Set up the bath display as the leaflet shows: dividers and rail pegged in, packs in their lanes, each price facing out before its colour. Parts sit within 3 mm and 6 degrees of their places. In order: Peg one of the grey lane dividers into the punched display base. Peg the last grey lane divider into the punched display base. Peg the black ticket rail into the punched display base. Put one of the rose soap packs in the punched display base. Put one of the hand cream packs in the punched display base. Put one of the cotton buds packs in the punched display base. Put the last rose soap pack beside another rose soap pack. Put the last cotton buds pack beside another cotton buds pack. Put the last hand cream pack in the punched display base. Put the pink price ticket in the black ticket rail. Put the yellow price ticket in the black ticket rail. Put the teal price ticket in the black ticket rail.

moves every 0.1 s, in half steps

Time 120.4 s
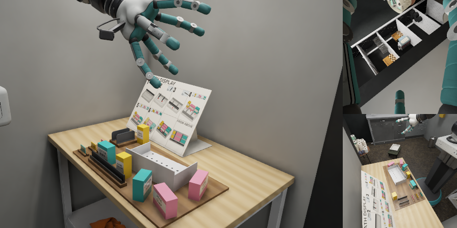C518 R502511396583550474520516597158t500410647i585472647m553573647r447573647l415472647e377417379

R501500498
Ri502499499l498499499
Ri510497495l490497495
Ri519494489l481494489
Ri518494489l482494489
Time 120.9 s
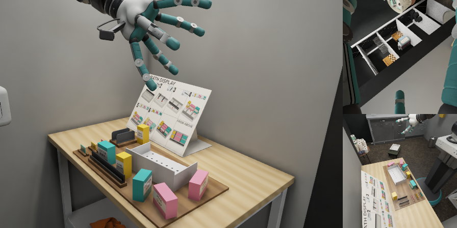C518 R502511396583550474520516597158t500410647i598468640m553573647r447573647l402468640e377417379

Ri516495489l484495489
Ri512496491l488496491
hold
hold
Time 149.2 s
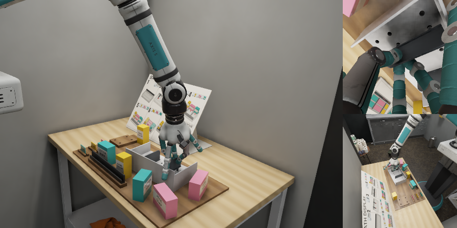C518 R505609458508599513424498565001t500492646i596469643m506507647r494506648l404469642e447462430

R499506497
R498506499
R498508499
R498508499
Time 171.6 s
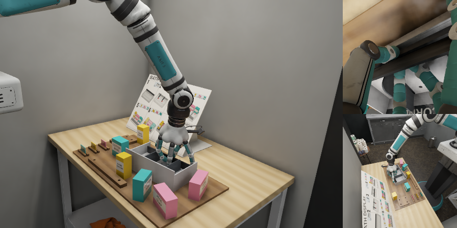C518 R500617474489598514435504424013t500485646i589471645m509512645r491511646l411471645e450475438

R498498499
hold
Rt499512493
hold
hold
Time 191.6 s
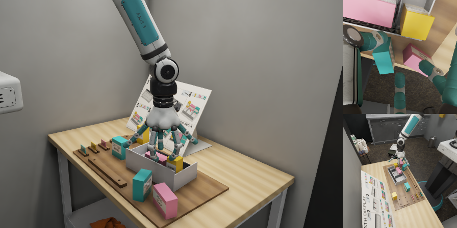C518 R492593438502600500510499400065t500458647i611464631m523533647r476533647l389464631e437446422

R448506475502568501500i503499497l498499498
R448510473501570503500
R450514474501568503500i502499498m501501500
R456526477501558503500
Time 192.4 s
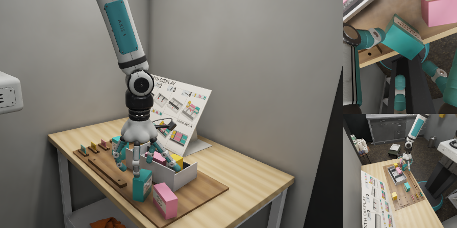C518 R477600431500600500440500420073t500456647i613463629m526536647r474536647l387463629e436445420

hold
hold
R500510500
R499524502
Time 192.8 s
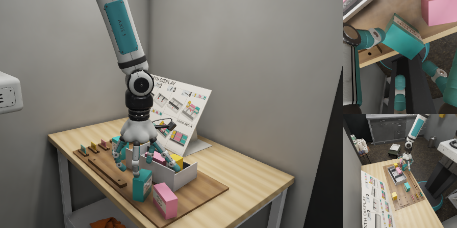C518 R477601431500600500440500420073t500455647i613463629m526536647r474536647l387463629e437445420

R497528501
R497526501
R498520499
R498514499
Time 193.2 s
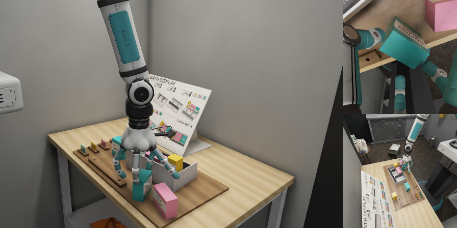C518 R476607431500600500440500420073t500455647i613463629m526536647r474536647l387463629e440450421

hold
R498502499
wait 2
Rt500503500m499498500r501498500
Rt500506500m497496500r503495500
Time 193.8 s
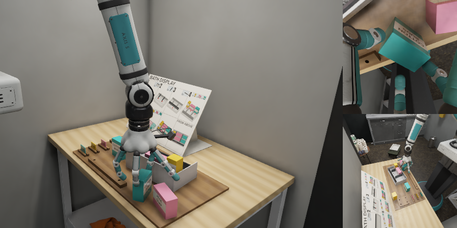C518 R476608431500600500440500420072t500456647i613463629m526536647r474536647l387463629e441450421

Rm497496500
Rt500506500m497496500r503495500
Rt500502499i499500501m499498499r501499499
Rt500505498i498501502m497496499r502497499l502500502
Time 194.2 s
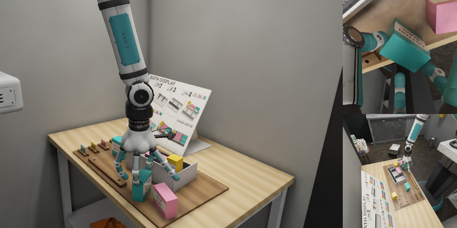C518 R476608431500600500440500420063t500461647i613463629m524534647r478531647l387463629e441450421

R498496499t500507497i494502506m496494498r503497498l506502505
R498482499500498500500i493503506r502497499l507502506
R497462501i493502506m496492498r502497499l506502505
R497440507500492500500i493502505m497492498l506502505
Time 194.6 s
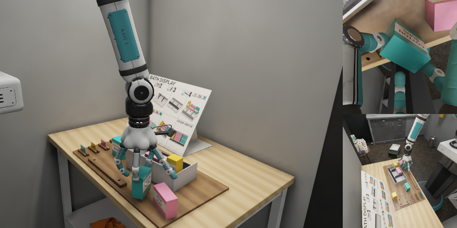C518 R476604431500600500440500420059t500462646i604466637m523534647r480528645l393465635e439448421

R496422518500484500500i496501503l506502505
R493416534500470500500l506502504
R491422547500456500500
R489436557500448500500
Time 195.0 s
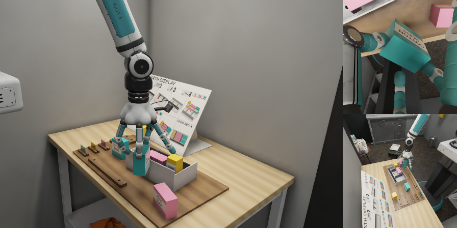C518 R475588438500600500459500409059t500462646i599467640m523534647r481527645l401468640e427437422

R490450559500448500500l505502503
R490464559500446500500l506502504
R490472559501446503500
R490478557501446503500
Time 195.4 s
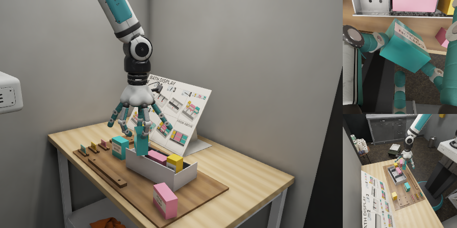C518 R473579452500600500498500400059t500462646i600467640m523534647r481527645l406469643e420434426

R490482557502446501500
R490490559500446500500
R490496557500450500500
R491516547502458501500
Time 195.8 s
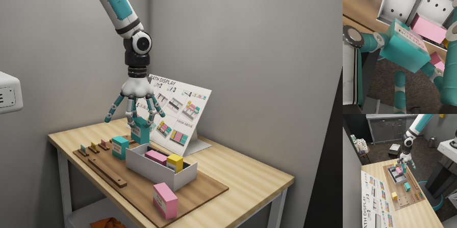C518 R471577465500600499538499407059t500462646i600467640m523534647r481527645l407470644e418434431

R494534532503468499500
R497542516502482501500
R498540504
R499524497
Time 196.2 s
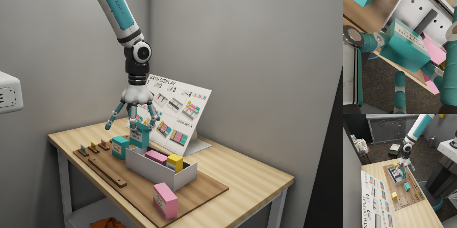C518 R470586470499600500552500414059t500462646i600467640m523534647r481527645l407470644e423439436

hold
R499498497
R499498497501500498500
hold
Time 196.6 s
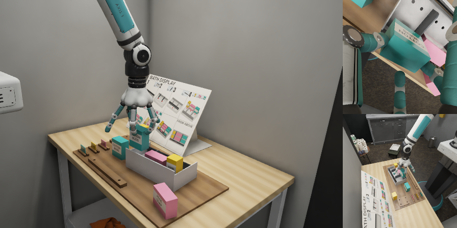C518 R470587469500600500551500414059t500462646i600467640m523534647r481527645l407470644e423440437

hold
R496510503499500497500t500505499m497491497l499500499
R496524505498500495500
R496534505
